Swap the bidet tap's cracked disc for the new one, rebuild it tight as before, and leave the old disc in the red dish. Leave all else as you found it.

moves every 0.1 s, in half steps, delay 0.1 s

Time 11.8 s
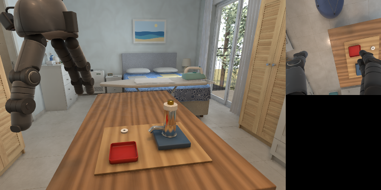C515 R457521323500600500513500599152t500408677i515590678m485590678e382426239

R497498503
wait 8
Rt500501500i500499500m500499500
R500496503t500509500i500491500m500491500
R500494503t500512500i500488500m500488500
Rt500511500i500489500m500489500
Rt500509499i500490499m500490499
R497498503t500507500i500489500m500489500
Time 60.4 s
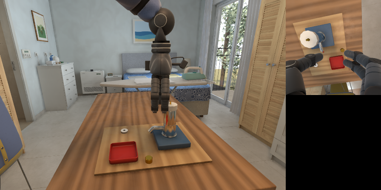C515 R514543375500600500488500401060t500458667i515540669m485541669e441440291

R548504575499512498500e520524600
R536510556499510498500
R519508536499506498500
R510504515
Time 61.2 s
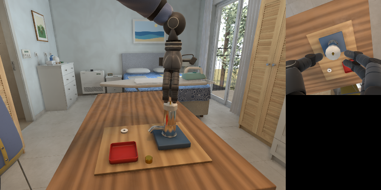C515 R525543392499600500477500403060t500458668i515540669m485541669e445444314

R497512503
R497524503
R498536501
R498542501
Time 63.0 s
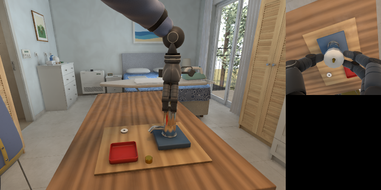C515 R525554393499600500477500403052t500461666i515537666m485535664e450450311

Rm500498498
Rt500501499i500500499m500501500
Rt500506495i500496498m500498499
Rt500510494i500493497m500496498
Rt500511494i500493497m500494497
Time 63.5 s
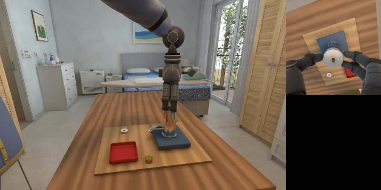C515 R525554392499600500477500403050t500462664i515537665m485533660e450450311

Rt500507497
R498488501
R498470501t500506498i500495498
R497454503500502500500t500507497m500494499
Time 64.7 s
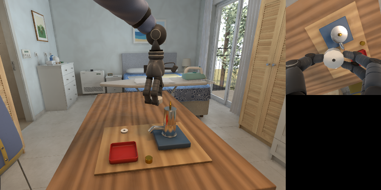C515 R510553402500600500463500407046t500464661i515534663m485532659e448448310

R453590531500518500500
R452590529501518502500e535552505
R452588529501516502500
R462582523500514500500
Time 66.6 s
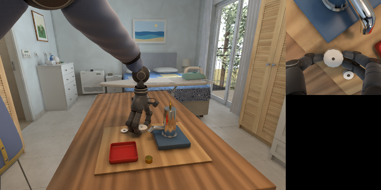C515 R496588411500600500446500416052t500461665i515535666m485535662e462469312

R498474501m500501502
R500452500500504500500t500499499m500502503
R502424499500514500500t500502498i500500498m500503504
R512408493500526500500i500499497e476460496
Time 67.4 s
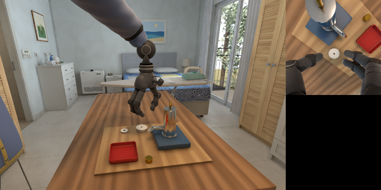C515 R503561406500600500426500432059t500458668i515540669m485540669e454455310

R568438457499534498500e478470511
R568444457499532498500e480474516
R564446461499530498500e490488516
R553458467499524498500e499500514
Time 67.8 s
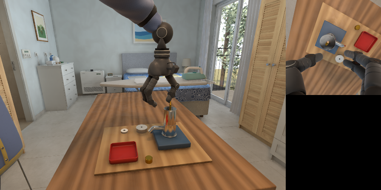C515 R518548397500600500412500453060t500458667i515540669m485540669e448447310

R536470478499516498500e501502514
R518484488499510498500e502502512
R506492498
hold
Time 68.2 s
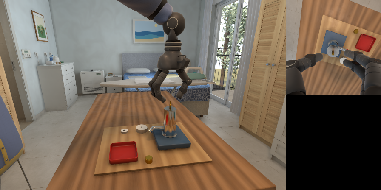C515 R525543392500600500407500463060t500458667i515540669m485540669e447447312

R497498503
hold
R497504503t500502500i500499500m500499500
R497516503t500504499i500497499m500497499
R497534503t500501500i500499500m500499500
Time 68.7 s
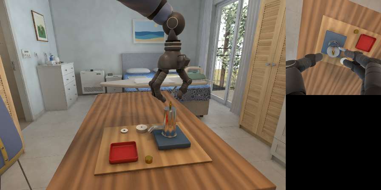C515 R525543392500600500407500463060t500458667i515540669m485540669e447447312

R498550501t500503500i500498500m500498500
R498556501t500499499i500501499m500501499
R496554501t500499499
R496542501
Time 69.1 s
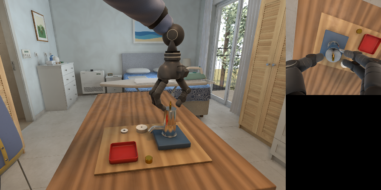C515 R525554392500600500407500463055t500461667i515538669m485539668e451452310

R497530503
R498514501
R497504503
hold
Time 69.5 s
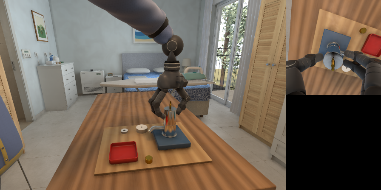C515 R525561392500600500407500463058t500459666i515540668m485540667e454455308

hold
hold
Rt500506494i500492492m500491493
Rt500508496i500499500m500499500
Rt500503500i500498500m500498500
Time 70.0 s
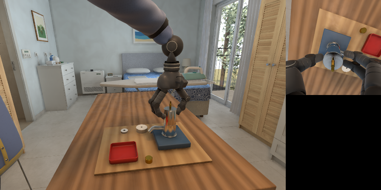C515 R525561393500600500407500463050t500462663i515535664m485536664e454455308

Rt500496503i500497496m500497496
Ri500496494m500497494
Rm500497495
Ri500498499m500498499
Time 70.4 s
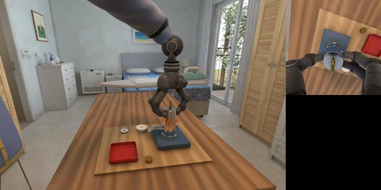C515 R525561393500600500407500463049t500461665i515532661m485533661e454455308

R498498501t500502498i500498500m500498500
Rt500506497i500496499m500496499
Rt500507494i500497500m500497500
hold
Rt500502497i500498499m500498499
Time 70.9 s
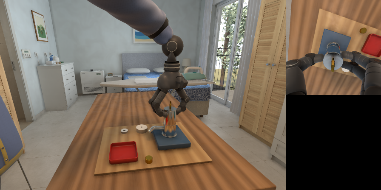C515 R525561392500600500407500463044t500464662i515530660m485530660e454455308

Rt500504498i500495498m500496498
Rt500507498i500493497m500494497
R498488501
R498472501t500507497
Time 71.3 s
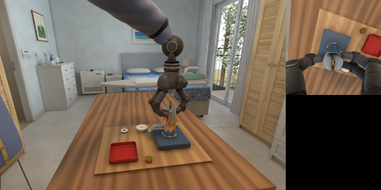C515 R525561392500600500407500463042t500465660i515529660m485529659e454455308

R497448503m500495499
R497426503
R498414501
R498412501e465460533
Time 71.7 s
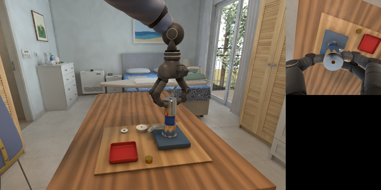C515 R525549392500600500407500463042t500465660i515529659m485529659e451451309

R495418504498502501500e456452541
R488434504498506501500e461458534
R475462507500508500500e479478509
R458496509500512500500
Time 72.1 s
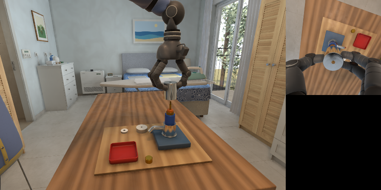C515 R524533393500600500406500466042t500465660i515529659m485529659e442440315

R439524514500514500500
R421540518500518500500
R410548522500522500500
R407550522500522500500t500506499i500493498m500494498
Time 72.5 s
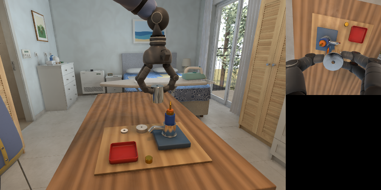C515 R510540396500600500402500478042t500465660i515529659m485529659e442440308

R407552522500522503500e520524471
R408552521500522503500e521524478
R408552521501522502500e523528481
R408552521501522502500e525530487
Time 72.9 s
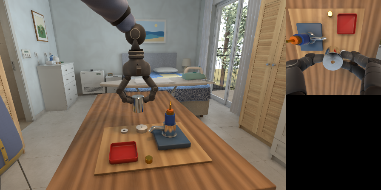C515 R490552400501600500400501495042t500464661i515528659m485528659e446445300

R407552522500520503500e525532495
R408550523500520503500e525532503
R414552521501522502500e525534505
R421554518501520502500
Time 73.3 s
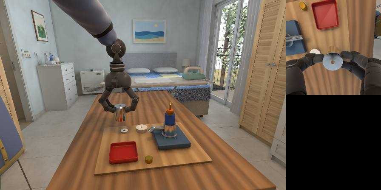C515 R470564404501600500401501511042t500464661i515528659m485528659e451450299

R443558513500516503500
R468562508500512503500
R487556506501508502500
R494540502
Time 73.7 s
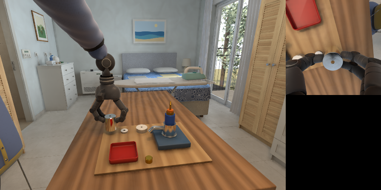C515 R460577406500600500403500522042t500464661i515528659m485528659e456458302

R497520500
hold
R498500501
hold
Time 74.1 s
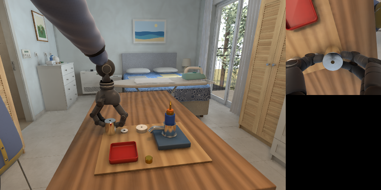C515 R460581406500600500403500523042t500464661i515528659m485528659e459462302

hold
Rt500503499i500497499m500497499
Rt500500501i500499500m500499500e497496503
R498500501499498498500t500498502i500501500m500502500
Rt500498504i500503500m500503500
R498500501500498500500t500496507i500504500m500504500
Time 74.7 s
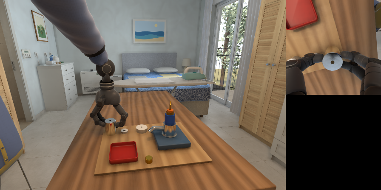C515 R460581406500600500403500523044t500462661i515529659m485528659e458461303

R500494500t500494509i500510508m500509508
R498478501500498500500t500496505
R498460501t500501498m500507507
R501444502500502500500t500501497
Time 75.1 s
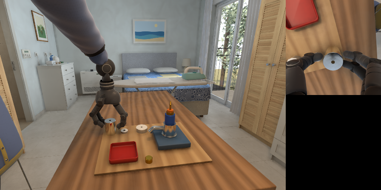C515 R460580406500600500402500521058t500456670i515538665m485537665e458460302

R507436499500508500500t500502497
R527446496500514500500t500502497
R555460491498520501500t500502498
R578464485498528501500t500500499e482474497
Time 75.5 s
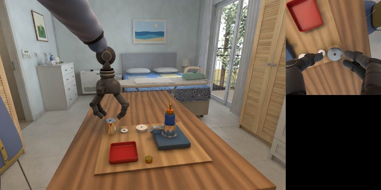C515 R463568406500600501404500527058t500459667i515540667m485540668e454455299

R591462482499532498500e471460503
R596458481499534498500t500499501e481476502
R600460480499536498500e495494504
R599462479499534498500e489486514
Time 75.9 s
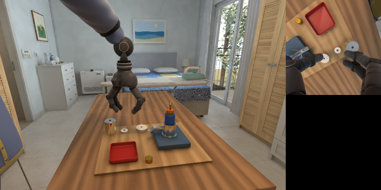C515 R482560402499600500412499548058t500459666i515540667m485540668e450449299

R600460480499534498500e482476525
R599458482500534497500e490486529
R597458480499534496500
R593462481497532497500
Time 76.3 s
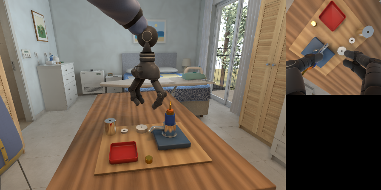C515 R505551397499600501428499570058t500459666i515540667m485540668e447446303

R584466483499530498500e500502544
R562474488499524498500e490492542
R539480494499514496500e492494532
R517490499499506496500
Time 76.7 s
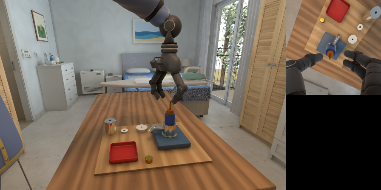C515 R523544393499600500445499584058t500459666i515540667m485540668e447445311

R503496500
hold
R497498503500500500500
hold
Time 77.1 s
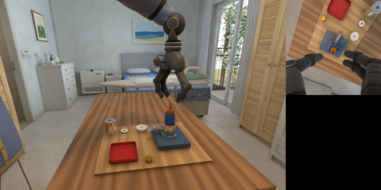C515 R526543392500600500448500585058t500459666i515540667m485540668e446445312

R497500503t500502497i500496494m500496494
R497510503t500505492i500495492m500490492
R498522504i500495494m500495494
R498540504t500503495i500495497m500496497
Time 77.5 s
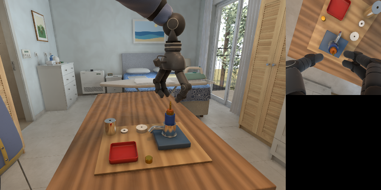C515 R525544392500600500448500585052t500461664i515536663m485535663e447446312

R497552503i500495499m500497499
R496554501t500501500i500496500
R498546501t500502500
R497534503t500503500
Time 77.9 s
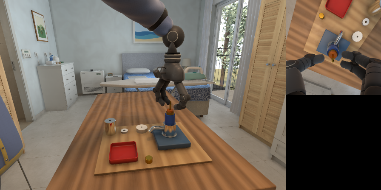C515 R525555393500600500448500585044t500464658i515531660m485530660e451451310

R497520503t500503500
R497508500t500503500
R498500501
hold
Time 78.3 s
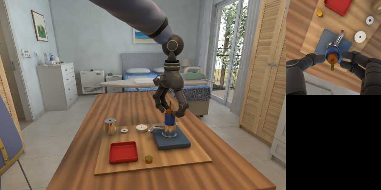C515 R525561393500600500448500585040t500468658i515530660m485530660e453454309

hold
Rt500504500i500496500m500496500
Rt500511500i500488500m500488500
Rt500511500m500489500
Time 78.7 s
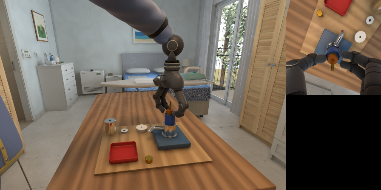C515 R525560393500600500448500585035t500470658i515528660m485528660e453454309

Rt500500499i500500499m500500499
Rt500501497i500502498m500503498
Rt500504496i500500497m500500497
R497498503i500497498
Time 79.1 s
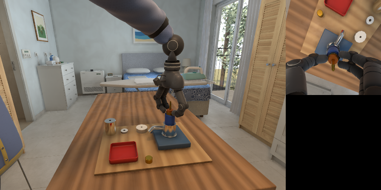C515 R525560393500600500448500585028t500473658i515523659m485524659e453454309

Rt500509497i500494499m500494499
Rt500509497i500494499m500494499
hold
Rt500509497i500495499m500495499
hold
Ri500494498
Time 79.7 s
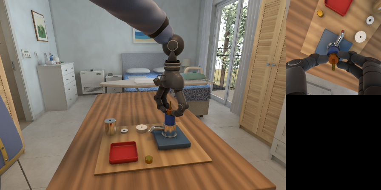C515 R526560392500600500448500585022t500476658i515520659m485520658e453454309

hold
R495500504499492498500m500495498e497498513
R495500504499456498500e490486519
R495500504500416500500
R495500504500398500500
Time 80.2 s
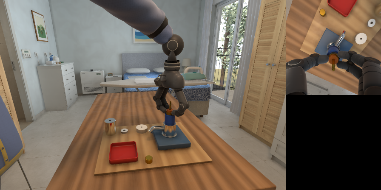C515 R526560392500600500437500577022t500476658i515520659m485520659e452452310

R495498504499394498500e473470533
R495498504499394498500
R495498504499394498500
R495500504500394500500e473472533
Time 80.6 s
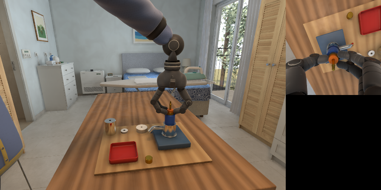C515 R526560392500600500401500511022t500476658i515520659m485520659e446445315

R495500504500394500500
R495498504500392497500
R495498504502394499500
R494500502500396500500
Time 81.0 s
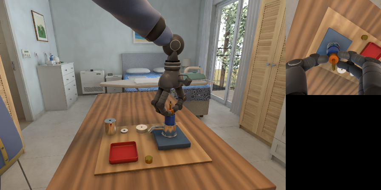C515 R526560393500600500423500437022t500476658i515521659m485520659e439438321

R494500502500398500500
R497500503502400499500e488492520
R497500503502402499500e499500506
R496500501502404499500e506506501
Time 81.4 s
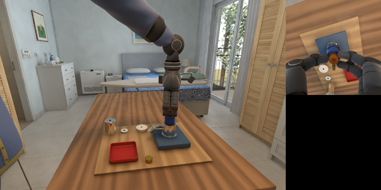C515 R526560393500600500489500401022t500477658i515521659m485521659e433434328

R496500501500404500500e507508499
R497500503500404500500e507508499
R497500503500404500500e507506499
R497500503500420500500e507506499
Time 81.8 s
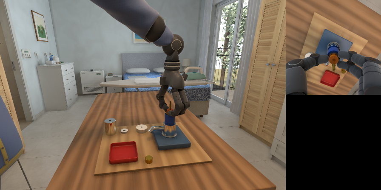C515 R525560393500600500557500418022t500477658i515521659m485521659e433434328

R497500503500456500500
hold
hold
Rt500506497i500494497e512512493
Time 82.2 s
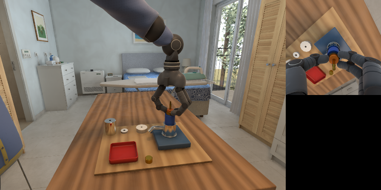C515 R525560393500600500583500445022t500477658i515521659m485521659e433434328

R497500503500502500500t500503499i500497499m500498499
R498500501500504500500t500499500i500501500m500501500e517514489
R497500503500512500500t500498500i500502500m500502500e521516485
R498500501501548502500t500497500i500504500m500503500
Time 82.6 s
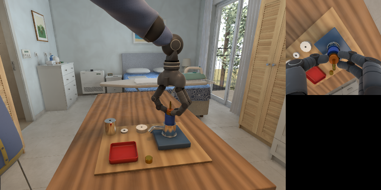C515 R525560393500600500583500444022t500476658i515521659m485521659e434435326

R498500501501588502500t500496500i500505500m500504500
R498498501500606500500t500494500i500506500m500507500
R497498503500608500500m500505501
R497498503498608501500i500503501m500504501
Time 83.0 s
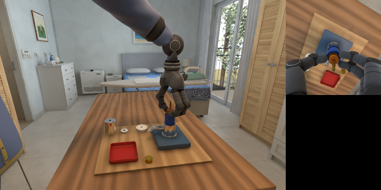C515 R525560393500600501541501409031t500472658i515526659m485525659e440440319

R497498503498608501500
R500498503500608500500
R498498501500606500500i500501500
R497498500498606501500e530536489
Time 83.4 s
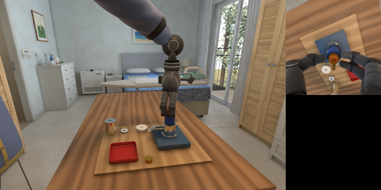C515 R525560393500600501460501408038t500469658i515529660m485529660e448447313

R497498503498606501500
R498498504498598501500e522530498
R498500501498588501500
R497498503499588498500e519526498
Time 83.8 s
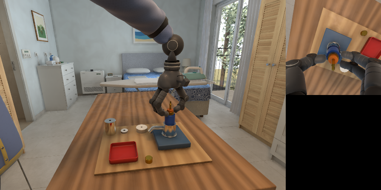C515 R525560393500600500407500463038t500469658i515530660m485529660e453454309

R497498503500594500500
R497498503500598500500
R498500501500600500500e522534498
R498500501498598501500
